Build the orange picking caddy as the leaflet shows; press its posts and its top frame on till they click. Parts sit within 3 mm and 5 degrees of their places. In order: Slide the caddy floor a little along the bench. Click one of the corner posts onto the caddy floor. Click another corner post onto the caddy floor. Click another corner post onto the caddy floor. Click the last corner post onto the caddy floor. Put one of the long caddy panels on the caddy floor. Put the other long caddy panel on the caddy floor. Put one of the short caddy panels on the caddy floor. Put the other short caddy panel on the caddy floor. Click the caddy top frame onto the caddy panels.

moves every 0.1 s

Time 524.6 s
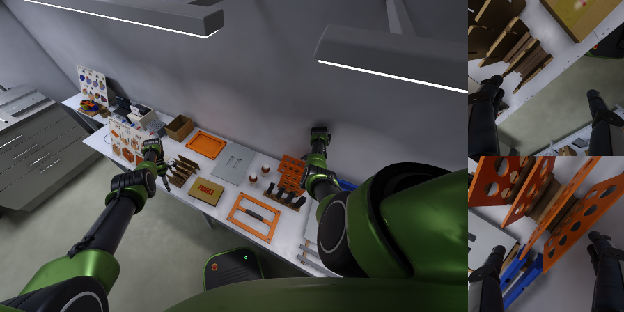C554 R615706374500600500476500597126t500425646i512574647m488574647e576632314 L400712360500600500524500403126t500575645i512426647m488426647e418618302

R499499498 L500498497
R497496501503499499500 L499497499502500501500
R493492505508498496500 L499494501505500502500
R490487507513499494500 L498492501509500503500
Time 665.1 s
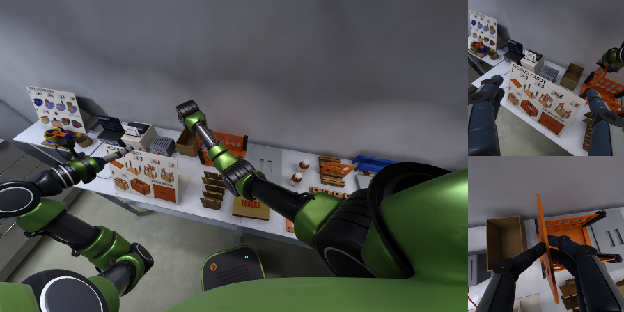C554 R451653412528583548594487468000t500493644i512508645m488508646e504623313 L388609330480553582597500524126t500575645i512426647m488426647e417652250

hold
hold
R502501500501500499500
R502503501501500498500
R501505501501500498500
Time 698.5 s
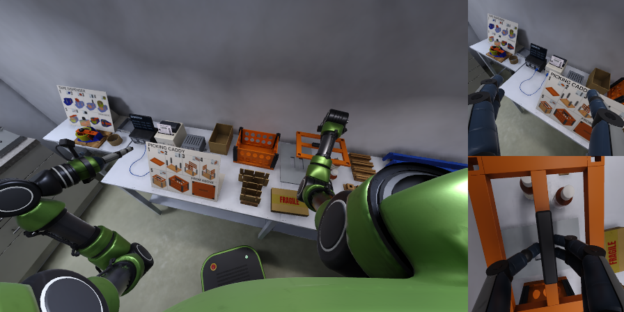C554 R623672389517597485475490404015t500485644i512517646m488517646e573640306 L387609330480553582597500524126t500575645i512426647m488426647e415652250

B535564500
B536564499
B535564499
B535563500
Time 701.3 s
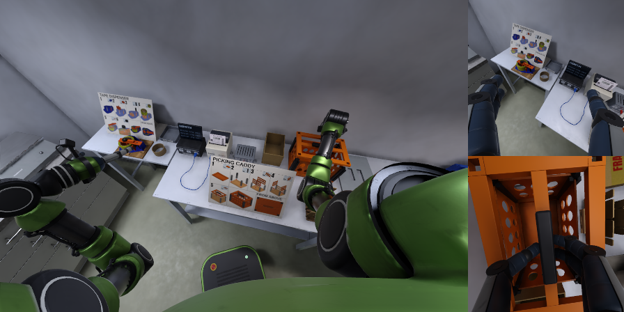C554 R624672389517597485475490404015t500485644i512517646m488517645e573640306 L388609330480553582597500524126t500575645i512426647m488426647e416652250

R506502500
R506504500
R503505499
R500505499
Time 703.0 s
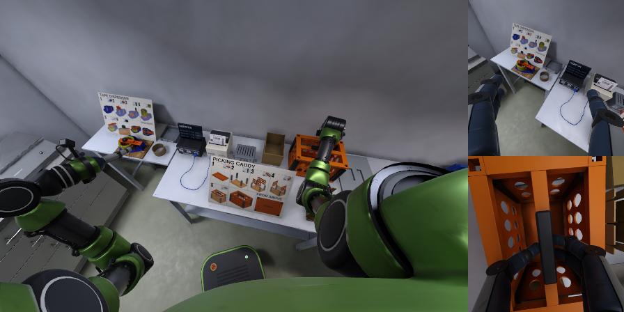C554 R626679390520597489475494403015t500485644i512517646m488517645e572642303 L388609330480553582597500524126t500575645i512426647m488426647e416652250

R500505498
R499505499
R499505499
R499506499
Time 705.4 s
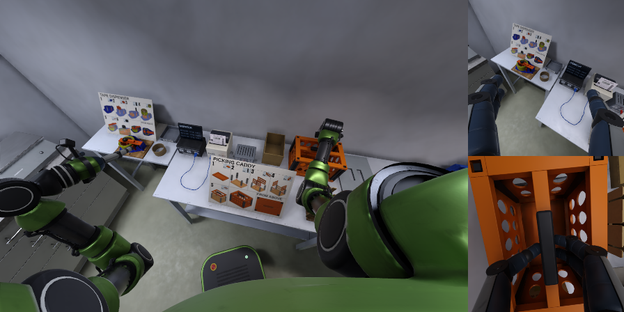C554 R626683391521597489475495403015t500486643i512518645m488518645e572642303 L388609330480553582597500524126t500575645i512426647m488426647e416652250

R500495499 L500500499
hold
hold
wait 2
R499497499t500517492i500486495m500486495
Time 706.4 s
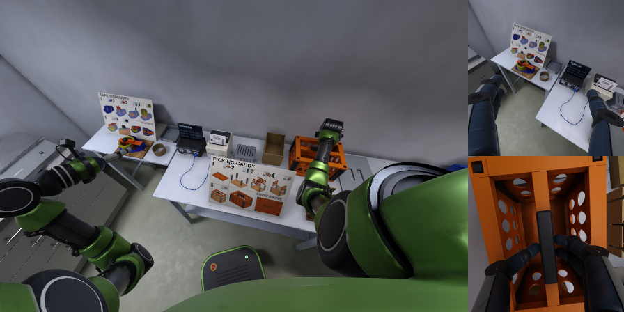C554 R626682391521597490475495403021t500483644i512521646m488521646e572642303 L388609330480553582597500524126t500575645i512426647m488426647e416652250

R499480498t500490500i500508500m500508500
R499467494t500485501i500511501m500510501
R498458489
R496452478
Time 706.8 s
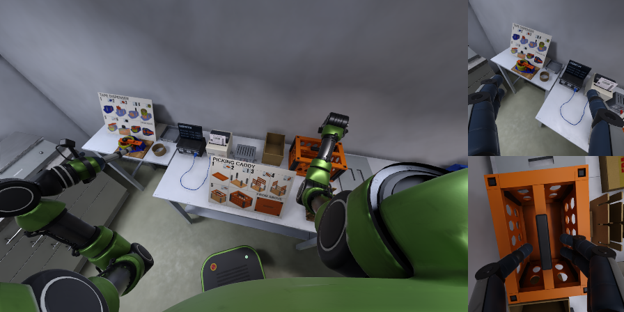C554 R626671389521597490476496403044t500469645i512531647m488530647e573641303 L388609330480553582597500524126t500575645i512426647m488426647e416652250

R493451468i500502500
R492457464
R492464465
R494473472
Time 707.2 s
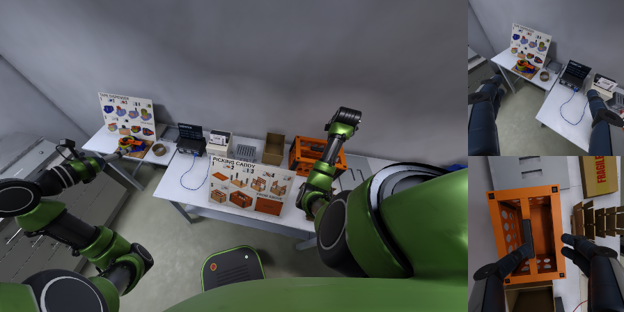C554 R623656378521597491476496403046t500468645i512532647m488531647e572644300 L388609330480553582597500524126t500575645i512426647m488426647e416652250

R495481479
R498489488
R499495494
hold
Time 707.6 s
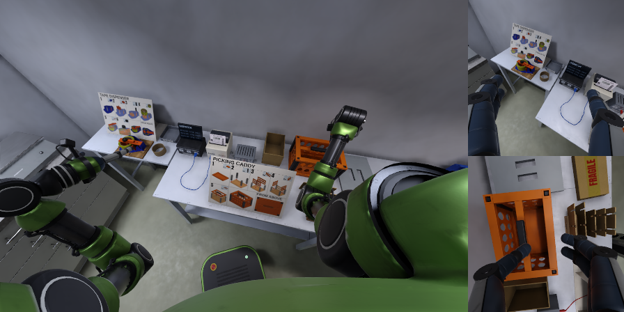C554 R623652374521597490476495403046t500468645i512532647m488531647e572644298 L388609330480553582597500524126t500575645i512426647m488426647e416652250

hold
hold
hold
hold
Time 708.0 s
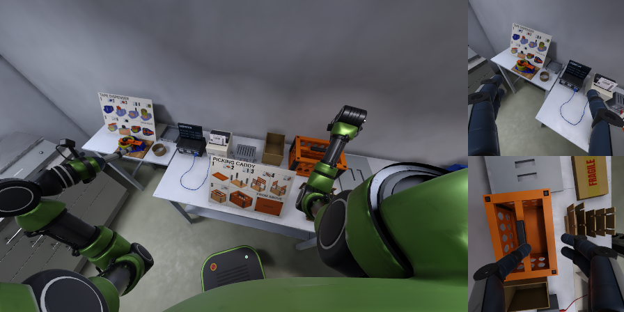C554 R623652374521597490475495403046t500468645i512532647m488531647e572644298 L388609330480553582597500524126t500575645i512426647m488426647e416652250

hold
hold
hold
hold
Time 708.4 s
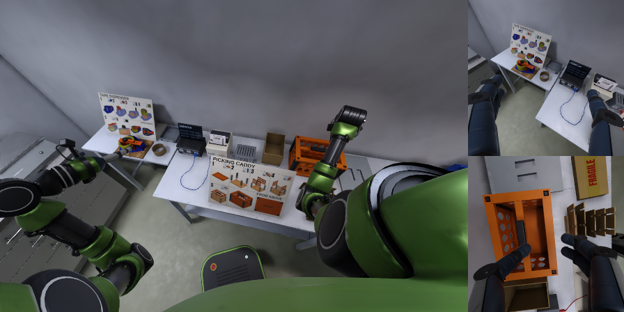C554 R623652374521597490475495403046t500468645i512532647m488531647e572644298 L388609330480553582597500524126t500575645i512426647m488426647e416652250

done
